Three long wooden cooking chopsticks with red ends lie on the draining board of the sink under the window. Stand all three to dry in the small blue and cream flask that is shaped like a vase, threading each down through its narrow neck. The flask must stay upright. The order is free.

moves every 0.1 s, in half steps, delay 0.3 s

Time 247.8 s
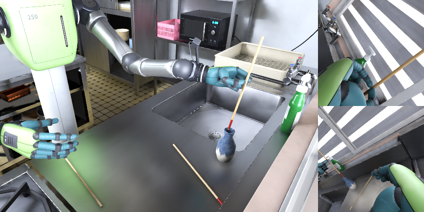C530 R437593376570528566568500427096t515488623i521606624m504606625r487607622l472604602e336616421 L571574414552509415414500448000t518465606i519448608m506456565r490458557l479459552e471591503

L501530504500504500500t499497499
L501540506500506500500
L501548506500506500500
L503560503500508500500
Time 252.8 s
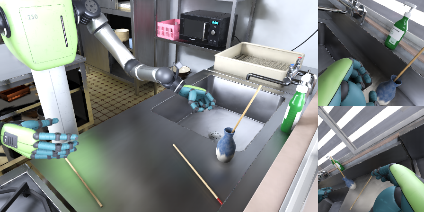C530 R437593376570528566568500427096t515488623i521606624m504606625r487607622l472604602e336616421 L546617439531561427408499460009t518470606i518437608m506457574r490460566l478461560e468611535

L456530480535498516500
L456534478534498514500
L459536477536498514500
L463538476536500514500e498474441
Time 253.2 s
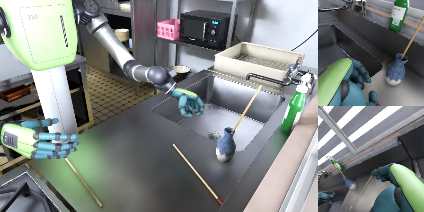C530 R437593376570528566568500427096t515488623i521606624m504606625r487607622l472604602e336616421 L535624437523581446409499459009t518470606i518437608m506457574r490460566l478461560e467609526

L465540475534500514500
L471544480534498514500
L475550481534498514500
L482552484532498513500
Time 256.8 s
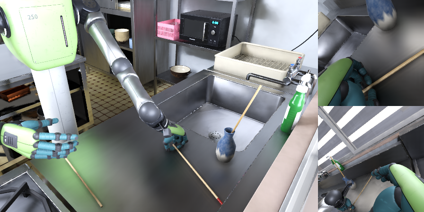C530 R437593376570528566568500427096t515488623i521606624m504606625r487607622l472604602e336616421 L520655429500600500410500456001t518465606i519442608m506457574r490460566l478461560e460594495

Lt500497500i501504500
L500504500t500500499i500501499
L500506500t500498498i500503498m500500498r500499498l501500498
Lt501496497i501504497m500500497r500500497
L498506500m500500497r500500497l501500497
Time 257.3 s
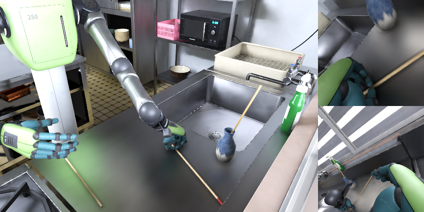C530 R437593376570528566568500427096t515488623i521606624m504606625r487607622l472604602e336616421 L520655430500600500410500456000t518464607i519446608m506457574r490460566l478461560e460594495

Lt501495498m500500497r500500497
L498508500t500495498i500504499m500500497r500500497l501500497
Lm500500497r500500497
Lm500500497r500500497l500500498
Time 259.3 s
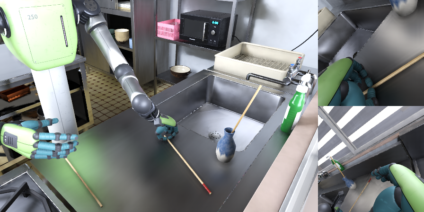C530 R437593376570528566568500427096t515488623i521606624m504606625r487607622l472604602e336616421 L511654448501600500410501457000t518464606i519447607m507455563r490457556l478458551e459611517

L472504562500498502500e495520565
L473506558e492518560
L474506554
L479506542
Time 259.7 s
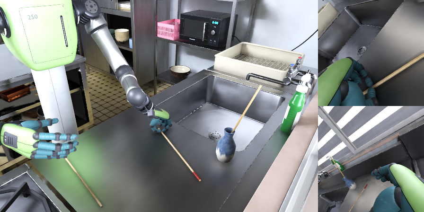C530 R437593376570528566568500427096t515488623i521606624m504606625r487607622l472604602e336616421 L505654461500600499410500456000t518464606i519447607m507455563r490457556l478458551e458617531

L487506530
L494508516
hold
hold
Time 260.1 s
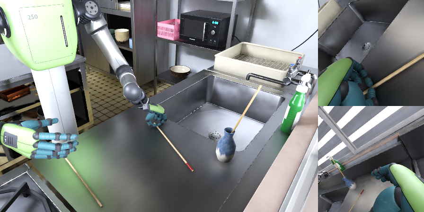C530 R437593376570528566568500427096t515488623i521606624m504606625r487607622l472604602e336616421 L501654469500600499410500456000t518464606i519447607m507455563r490457556l478458551e456619540

L500500500500500500500
hold
hold
hold
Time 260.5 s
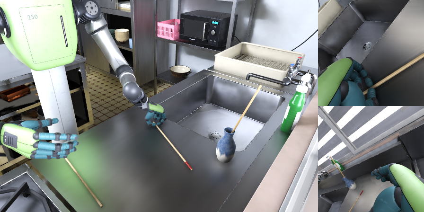C530 R437593376570528566568500427096t515488623i521606624m504606625r487607622l472604602e336616421 L500654470500600499410500456000t518464606i519447607m507455563r490457556l478458551e456619540

hold
Lt500498499i500502499
Lt500501500i500499500
hold
Lt500502500i500498500
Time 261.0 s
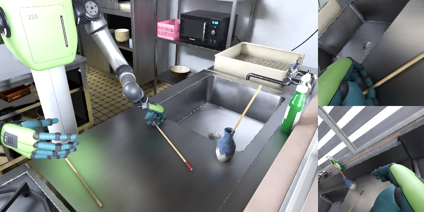C530 R437593376570528566568500427096t515488623i521606624m504606625r487607622l472604602e336616421 L500654469500600499410500456000t518464606i519447607m507455563r490457556l478458551e456619540

Lt500503500i499497500
Lt500505500i499494500
Lt500505501i499490501m500501505r500501502l500500503
Lt500502501i499490501m500502507r500502506l501502505
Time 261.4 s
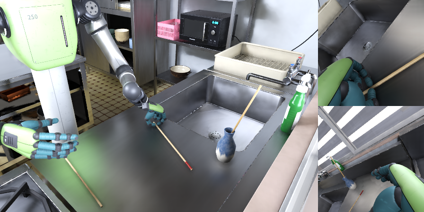C530 R437593376570528566568500427096t515488623i521606624m504606625r487607622l472604602e336616421 L500654469500600499410500456002t517466606i519445607m507455563r490457556l478458551e456619540

Li499492501m500502508r500502504l501503504
Lt500499500m500500506r500502506l501502504
Li499496500m500499504r500501506l500501504
Lt500497499i500502500r500500504
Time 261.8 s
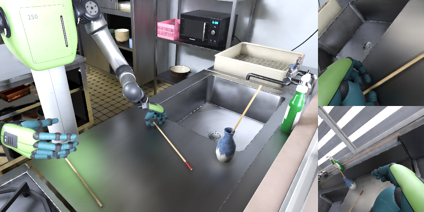C530 R437593376570528566568500427096t515488623i521606624m504606625r487607622l472604602e336616421 L500654469500600499410500456010t517470607i518434607m507457570r490459560l478460556e456619540

L500502500t501495498i501506499m500500497r500499499l500499499
Lt501495498i501507498r500500497l501499497
L506500490m500500497r500500497
L511494477500500502500m500500497r500500497l501499498
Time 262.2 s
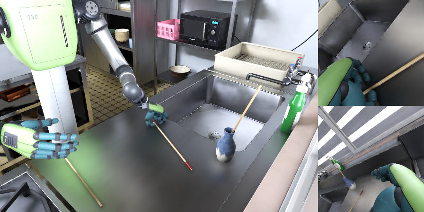C530 R437593376570528566568500427096t515488623i521606624m504606625r487607622l472604602e336616421 L500654470500600499410500456007t518467606i518435607m507456573r490459565l478461559e456619540

L520490456t499505502i499498502m500500502r500500502l500500502
L528490438502500500500m500500502r500500502l500500502
L534492428m499499503
L534492426m499500502r500500502l500500502
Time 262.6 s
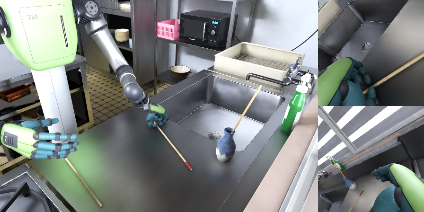C530 R437593376570528566568500427096t515488623i521606624m504606625r487607622l472604602e336616421 L503653465499600500410499456003t518465605i518439606m507456570r490459562l479460556e457618534

L534496428t500501500m500500502
L534498428m500500502r500500502
L533500430l500501500
L530500435m500500501
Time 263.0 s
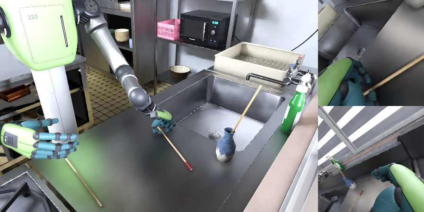C530 R437593376570528565568500427096t515488623i521606624m504606625r487607622l472604602e336616421 L509652451499600501410500456008t517469606i518437608m506456573r490459565l479460559e459613522

L523502449
L516504465500502498500
L508502484
L503500495500500500500
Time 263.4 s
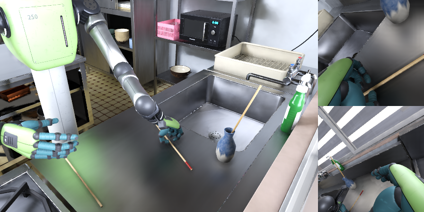C530 R437593376570528565568500427096t515488623i521606624m504606625r487607622l472604602e336616421 L517653436499600501410499456008t517470606i518436608m506456574r490459566l478461559e460602503

L500500500
hold
hold
hold
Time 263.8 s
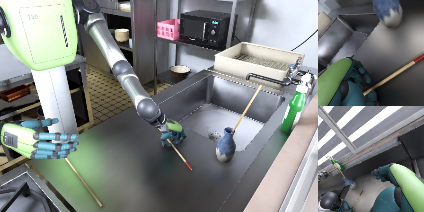C530 R437593376570528566568500427096t515488623i521606624m504606625r487607622l472604602e336616420 L518653433499600501410500457008t517470606i518436608m506456574r490459566l478461559e460599500

hold
L498498499500502498500
L495498497
L496504499
L500510500
L500512500
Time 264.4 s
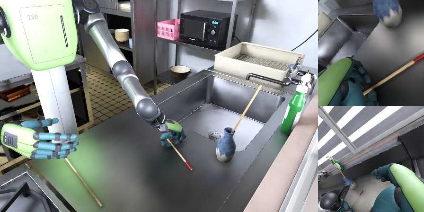C530 R437593376570528566568500427096t515488623i521606624m504606625r487607622l472604602e336616420 L517653433500600500410500457008t517470606i518436608m506456574r490459566l478461559e460600501

L500510500
L500510500498502500500
L500500500500500500500
hold
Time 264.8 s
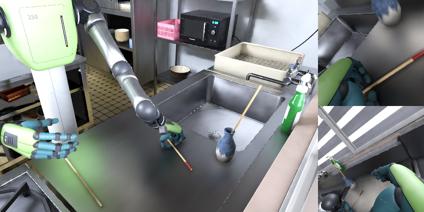C530 R437593376570528566568500427096t515488623i521606624m504606625r487607622l472604602e336616421 L517655433500600500410500457008t517470606i518437607m506456574r490459566l478461559e459600500

hold
hold
hold
hold
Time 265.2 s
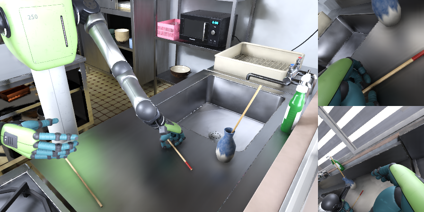C530 R437593376570528566568500427096t515488623i521606624m504606625r487607622l472604602e336616421 L517655433500600500410501457008t517470606i518437607m506456574r490459566l478461559e459600500

Lt500499500
L500502500t500495500i500504500
L500506500498502500500
L500508500i500504500
L500510500i500504501
L498512500t500499500i500504501
Lt500498500i500504501
L496510501i500504501
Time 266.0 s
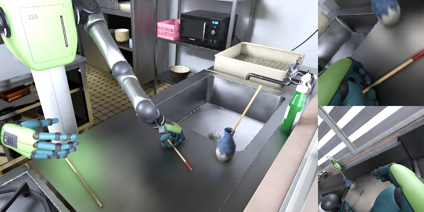C530 R437593376570528566568500427096t515488623i521606624m504606625r487607622l472604602e336616420 L517655433501600499409500458002t517465606i518440607m506456574r490459566l478461559e459601501

Lt500497500i500504501
Lt500501500i500499500
Lt500499499i500501499m500500499r500500499l501500499
Lt501498498m500500497r500500497l501500497
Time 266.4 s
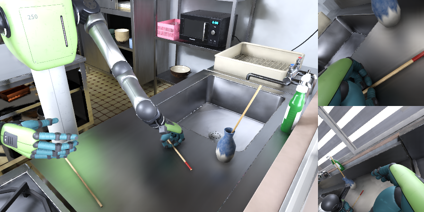C530 R437593376570528566568500427096t515488623i521606624m504606625r487607622l472604602e336616421 L518655433501600499409501458000t517463606i519445607m506456574r490459566l478461559e459601501

Lt501498499i501503500
Li500502500m500500497r500500497l501500497
Lm500500497r500500497
Li500502500m500500497l500500498
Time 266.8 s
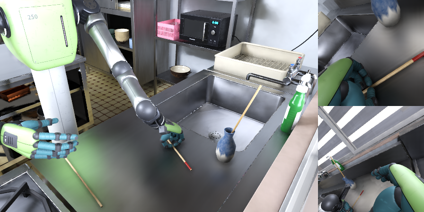C530 R437593376570528566568500427096t515488623i521606624m504606625r487607622l472604602e336616421 L518655433501600499409500458000t518463605i519445606m506456572r490460564l479461557e459601501

Lm500500497r500500497l500499498
L500500500500500500500m500500497
L500498500
L498494500500500502500m500499498r499499499l500499499
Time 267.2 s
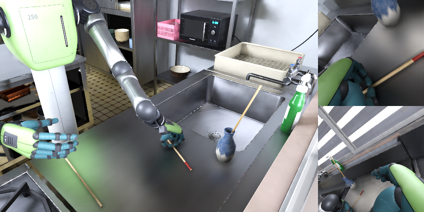C530 R437593376570528566568500427096t515488623i521606624m504606625r487607622l472604602e336616421 L518655433501600499409500458000t518463605i519445606m506456568r491460561l479461555e459601501

L499480502498500500500i500503499
L500464502495500497500r500499499l500499499
L500470502495500497500t500497499m500500499r500499499
Lr500499499
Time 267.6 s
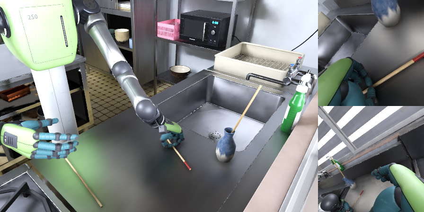C530 R437593376570528566568500427096t515488623i521606624m504606625r487607622l472604602e336616421 L517653433501600499409500458000t518463605i519445607m506455565r490459559l479459553e460601502

L500498500
hold
hold
L504472499491498496500
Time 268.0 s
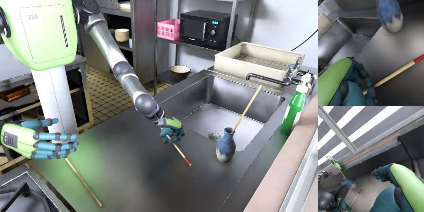C530 R437593376570528566568500427096t515488623i521606624m504606625r487607622l472604602e336616421 L517649433502600497409500458000t518463606i519445607m507455564r490458558l479459552e460602503

L510436498479498491500
L515412501470500487500
L516408500467500483500
L520410499465500484500e517510537
L524412498465500484500e518504533
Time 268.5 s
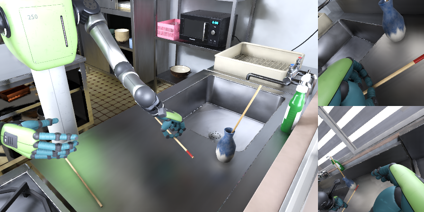C530 R437593376570528566568500427096t515488623i521606624m504606625r487607622l472604602e336616421 L519637432508598483409500458000t518463606i519445607m507455564r490458558l479459552e462604508

L531410501465500484500e533494535
L533414498465500484500e537486532
L538416495465500484500e528488524
L541416492465500484500e518492516
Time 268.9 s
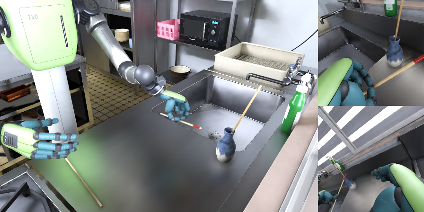C530 R437593376570528566568500427096t515488623i521606624m504606625r487607622l472604602e336616420 L524620431519590462410501457000t518463606i519445607m507455564r490458558l479459552e464606514

L545418491465500484500e515492511
L549422490465500484500e514490507
L552424487465500484500e515488503
L556426484465500484500e514486499
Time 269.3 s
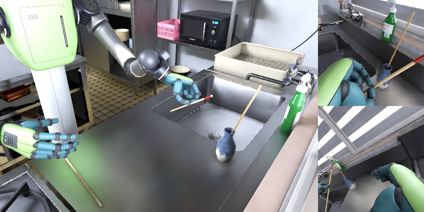C530 R437593376570528566568500427096t515488623i521606624m504606625r487607622l472604602e336616421 L533600429530575440410501457000t518463606i519445607m507455564r490458558l479459552e471603519

L561430479465500484500e513482493
L564436474465500482500e511480487
L564444468465500482500e509478477
L565452462465500484500e505474468
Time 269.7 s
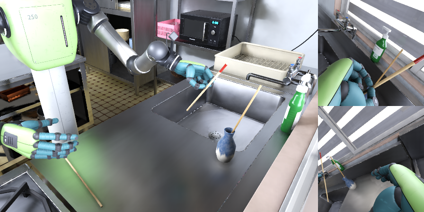C530 R437593376570528566568500427096t515488623i521606624m504606625r487607622l472604602e336616421 L545583426537553424410501457000t518463606i519445607m507455564r490458558l479459552e474600520

L557468455468500485500t500497499i501504498e501474461
L546482454472498486500e496476458
L530496462479498491500
L516502472488500495500
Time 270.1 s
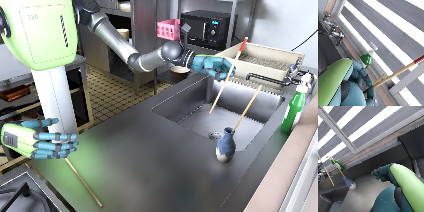C530 R437593376570528565568500427096t515488623i521606624m504606625r487607622l472604602e336616421 L561570417542524413410502457000t518463606i519446607m507455564r490458558l479459552e476594513

L506504484495500497500
hold
hold
L502502500493500498500
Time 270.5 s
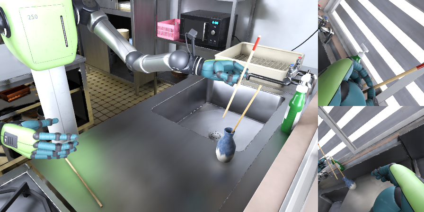C530 R437593376570528566568500427096t515488623i521606624m504606625r487607622l472604602e336616421 L565569411544513411410502456000t517463606i519446607m507455564r490458558l479459552e475591508

L503504497486500495500
L504510499485500496500
L502516500486500495500
L502524500486500495500
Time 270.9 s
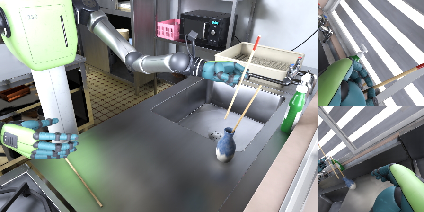C530 R437593376570528566568500427096t515488623i521606624m504606625r487607622l472604602e336616420 L566569410544507410410502456000t517463606i519446607m507455564r490458558l479459552e474591506

L501526498486502495500
L500518498491502496500
hold
hold
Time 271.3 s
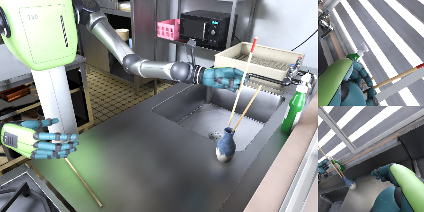C530 R437593376570528566568500427096t515488623i521606624m504606625r487607622l472604602e336616421 L566573410544498410410500456000t517463606i519446607m507455564r490458558l479459552e472593505

hold
Le492502492
Le476506477
L500500500e463506466
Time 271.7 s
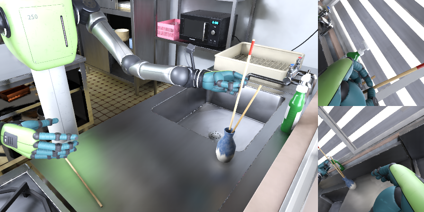C530 R437593376570528566568500427096t515488623i521606624m504606625r487607622l472604602e336616421 L566574410543495410410500457000t517463606i519446607m507455564r490458558l479459552e470594505

Le460502460
L500498500e459498458
Le462494460
L500498500e464490461
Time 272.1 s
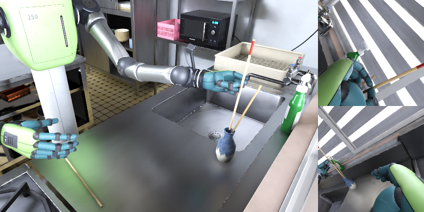C530 R437593376570528566568500427096t515488623i521606624m504606625r487607622l472604602e336616421 L567574410543495410410500457000t517463606i519446607m507455564r490458558l479459552e466595501

Le468486462
Le471484466
Le474484469
L500498500e479484474
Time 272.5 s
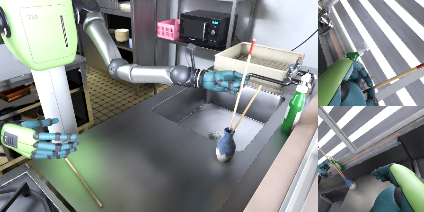C530 R437593376570528566568500427096t515488623i521606624m504606625r487607622l472604602e336616421 L567574410543495410410501457000t517463606i519446607m507455564r490458558l479459552e456593490

Le482484478
Le485486481
Le488486484
Le491488488
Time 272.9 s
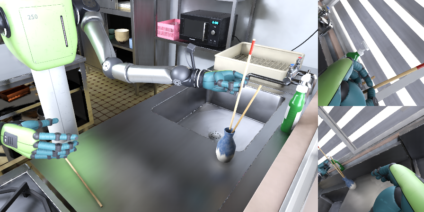C530 R437593376570528566568500427096t515488623i521606624m504606625r487607622l472604602e336616421 L567574410543495410410501457000t517463606i519446607m507455564r490458558l479459552e452590485

Le491490490
Le493490489
hold
Le496492493
